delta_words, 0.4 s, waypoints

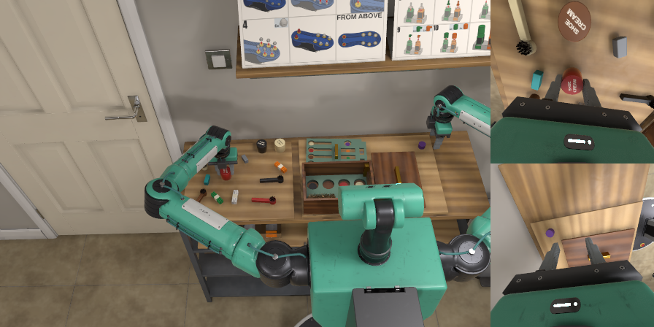R 554 1481 1163, 0 100 0, -3 0 -100, 53. L -220 1588 1147, 0 100 0, 100 0 -2, 41. Base. Camera 1637, -7 80 59, 100 9 0

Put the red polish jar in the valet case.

R right 0 L right 1 up 17 near 1 tipaway 0 close 10 B500500500
